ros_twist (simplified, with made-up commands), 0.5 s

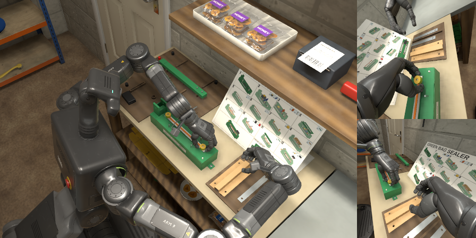R 522 -302 949, -28 44 -85, 64 75 17, 35, tips 15 22 124, 21 72 125, 4 72 125, -12 73 122, -28 74 109. L 459 -125 883, 1 1 -100, -66 75 0, 27, tips 18 -26 124, 23 -67 125, 6 -67 125, -10 -42 57, -22 -41 52. Base. Camera -15 -746 2000, 32 55 -77, 86 -51 0

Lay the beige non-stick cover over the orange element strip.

right_twist: {linear: {x: 0.000, y: 0.000, z: 0.000}, angular: {x: 0.00, y: 0.00, z: 0.00}}
right_gripper: {position: 0.035}
right_thumb: {thumb_x: 0.000, thumb_y: 0.000, thumb_z: 0.000}
right_index: {index_x: 0.000, index_y: 0.000, index_z: 0.000}
right_middle: {middle_x: 0.000, middle_y: 0.000, middle_z: 0.000}
right_ring: {ring_x: 0.000, ring_y: 0.000, ring_z: 0.000}
right_little: {little_x: 0.000, little_y: 0.000, little_z: 0.000}
left_twist: {linear: {x: 0.000, y: -0.001, z: 0.014}, angular: {x: 0.00, y: 0.00, z: 0.00}}
left_gripper: {position: 0.031}
left_thumb: {thumb_x: -0.002, thumb_y: 0.000, thumb_z: 0.000}
left_index: {index_x: 0.000, index_y: 0.000, index_z: 0.000}
left_middle: {middle_x: 0.000, middle_y: 0.000, middle_z: 0.000}
left_ring: {ring_x: 0.000, ring_y: 0.002, ring_z: 0.012}
left_little: {little_x: 0.001, little_y: 0.002, little_z: 0.010}
cmd_vel: {linear: {x: 0.000, y: 0.000}, angular: {z: 0.000}}
